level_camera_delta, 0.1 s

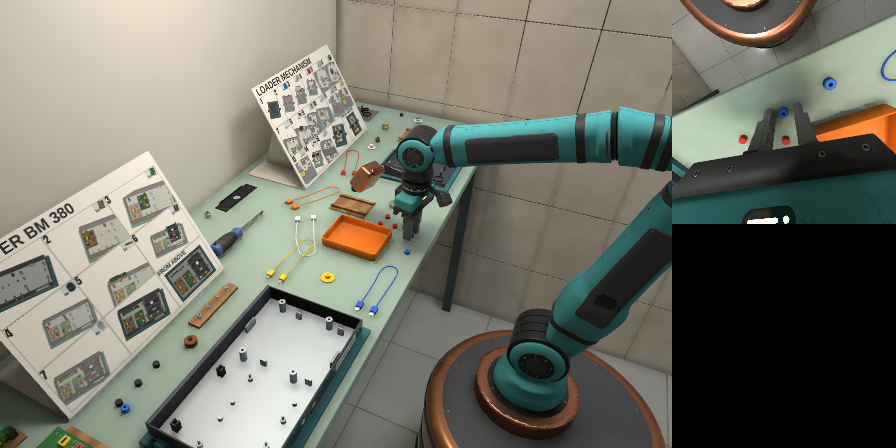R 182 748 989, 0 100 0, -60 0 -80, 26. Base. Camera 1613, 0 59 81, 100 0 0

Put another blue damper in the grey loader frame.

R500500500500500500474
